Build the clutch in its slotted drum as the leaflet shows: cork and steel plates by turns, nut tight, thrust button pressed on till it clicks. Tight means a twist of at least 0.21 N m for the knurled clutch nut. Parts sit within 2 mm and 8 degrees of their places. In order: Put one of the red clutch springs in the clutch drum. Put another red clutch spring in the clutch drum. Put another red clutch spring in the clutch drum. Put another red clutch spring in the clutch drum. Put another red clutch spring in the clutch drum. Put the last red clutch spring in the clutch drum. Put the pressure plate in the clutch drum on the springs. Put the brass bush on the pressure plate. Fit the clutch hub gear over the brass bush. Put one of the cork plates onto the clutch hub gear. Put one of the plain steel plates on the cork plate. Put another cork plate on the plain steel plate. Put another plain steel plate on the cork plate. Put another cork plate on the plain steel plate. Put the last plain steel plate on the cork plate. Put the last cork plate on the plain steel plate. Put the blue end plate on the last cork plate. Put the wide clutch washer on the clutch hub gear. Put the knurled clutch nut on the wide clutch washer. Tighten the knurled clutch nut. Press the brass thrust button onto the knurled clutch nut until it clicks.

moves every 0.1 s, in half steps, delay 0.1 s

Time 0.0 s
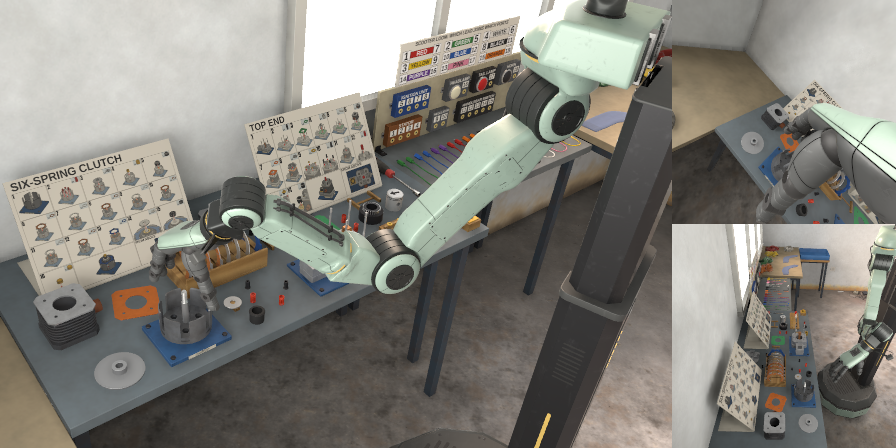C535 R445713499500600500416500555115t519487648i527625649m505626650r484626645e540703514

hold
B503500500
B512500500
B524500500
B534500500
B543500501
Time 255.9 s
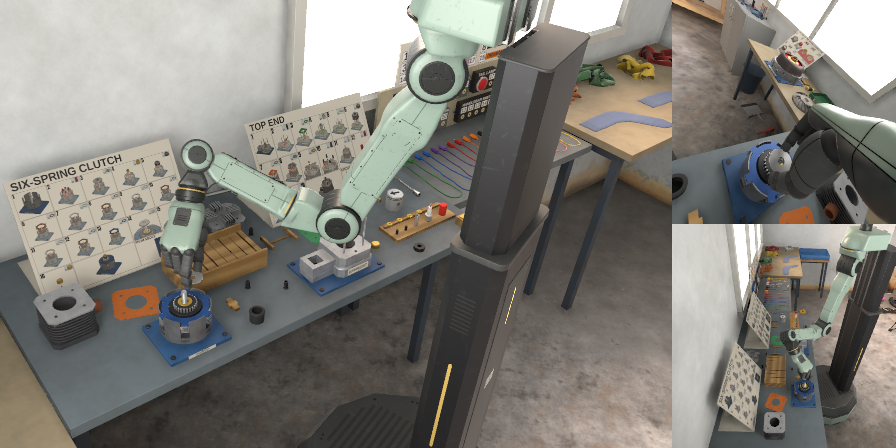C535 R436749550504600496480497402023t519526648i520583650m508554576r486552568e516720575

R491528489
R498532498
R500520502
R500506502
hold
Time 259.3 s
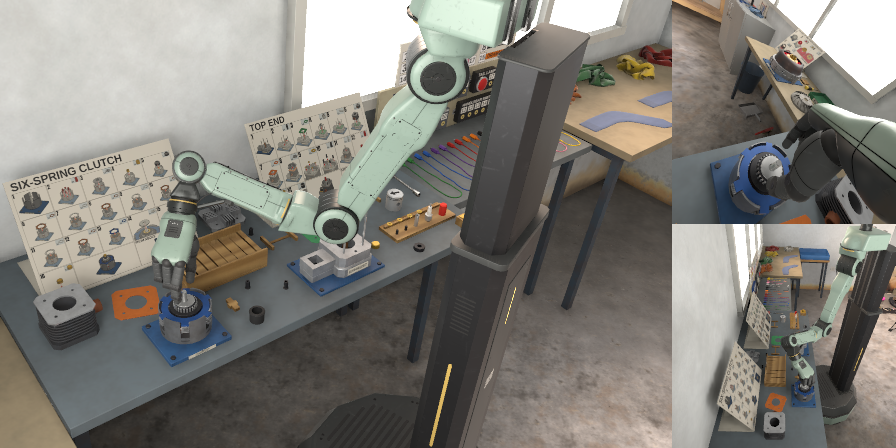C535 R435751548503600496480496402031t519521648i520590650m508552589r486548580e515720575

R501456564500520498500t500501500
R503474588500526500500t500505499i500494499m500500498r500500498
R504486604500530500500t500501500i500499500m499500500r501500500
R509490608500532500500t500502500i500497500r501500500
R513490605502534500500t500499501i500502501r500500501
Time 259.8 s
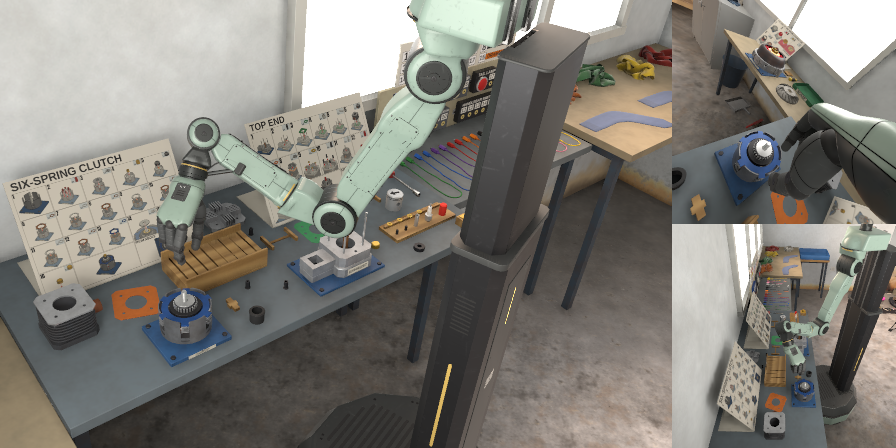C535 R435742566502600495461496408024t519525648i520585650m508552588r487548579e518721581

R520492603502534500500m500500501
R526490602502534500500
R534490602504534502500
R544490597504534504500
R555490590502536506500
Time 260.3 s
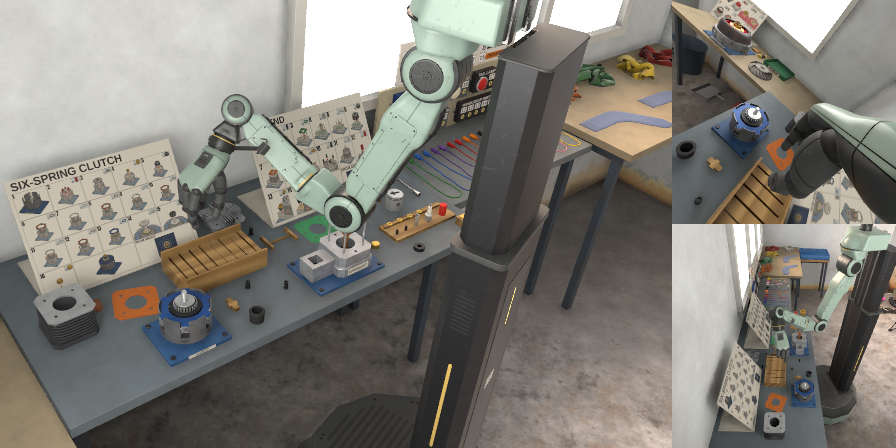C535 R443739598499600496431496428026t519524649i520587651m508552590r487548580e528723589

R565490585505536508500
R574490576504534506500
R582490568504532506500
R587492561506530505500
R593492555506530504500
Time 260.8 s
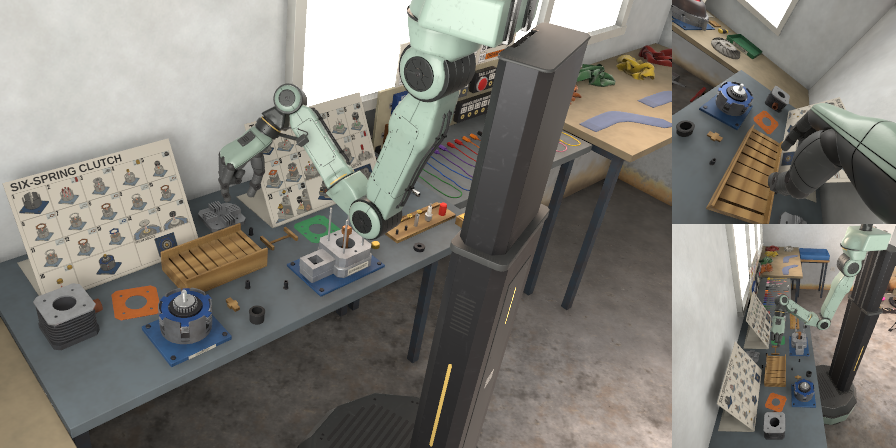C535 R462736620490600500412491454026t519525649i520587651m508552590r487548580e545727586

R596492544506528504500
R597494538506528505500
R601494534508526505500
R603494528512524505500
R596496522517522507500
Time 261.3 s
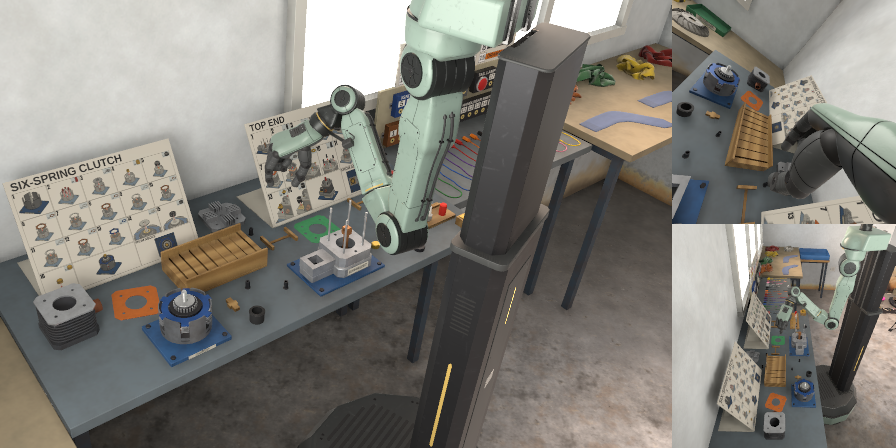C535 R490733632484598509403487478026t519525649i520587651m508552590r487548580e558729572

R590496519519522507500
R581498513521518506500
R573500510525516506500
R567500507527514506500
R563498505525514506500
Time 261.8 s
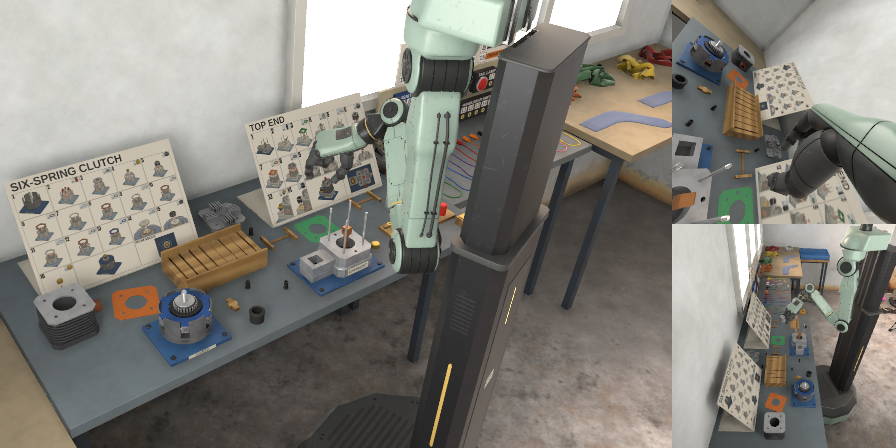C535 R513732637479593531402480493026t519524649i520587651m508552590r487548580e558727551

R559500505522514504500
R555500506522512502500
R555500506522510504500
R557500505520512502500
R559502505516514501500
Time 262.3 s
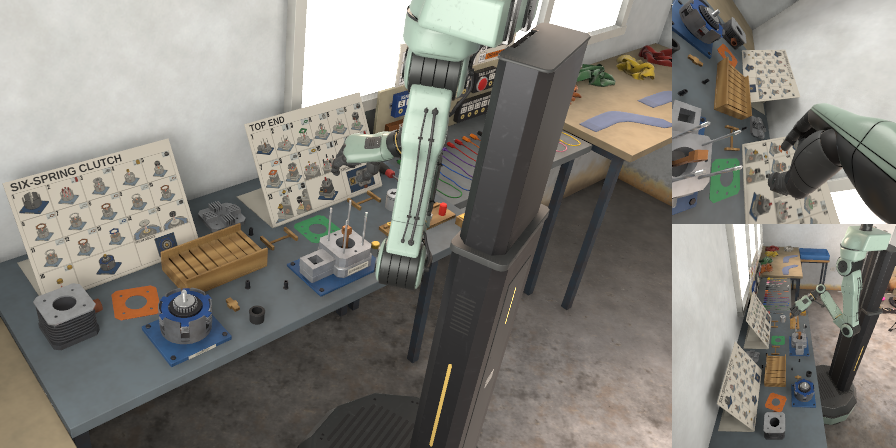C535 R529731639478582552403475499026t519524649i520587651m508552590r487548580e546723539

R563500505514514501500
R567498507512514499500
R577498508508518495500
R587498509501520492500
R593498510495522488500
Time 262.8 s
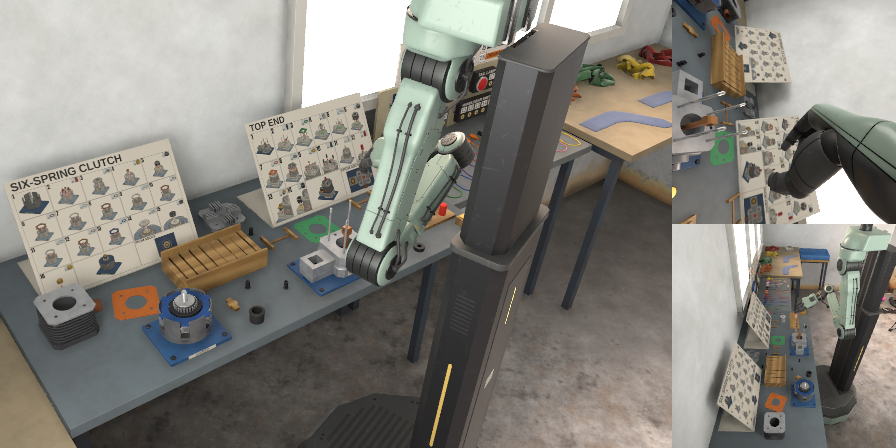C535 R548730641487576563404474511026t519525649i520587651m508552590r487548580e535723546

R597498512487522487500
R591506513481520486500
R581520511479518488500
R565538511475516492500
R549554510472512496500
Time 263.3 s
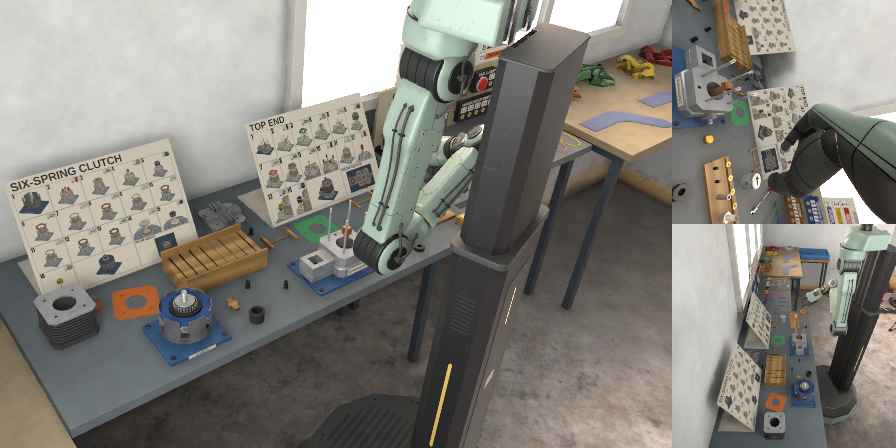C535 R571732643505584555405486529026t519525649i520587651m508552590r487548580e542727558

R533570507468508501500
R521584508464504505500
R511596507465502509500
R504602506465500509500
R502600506465500509500
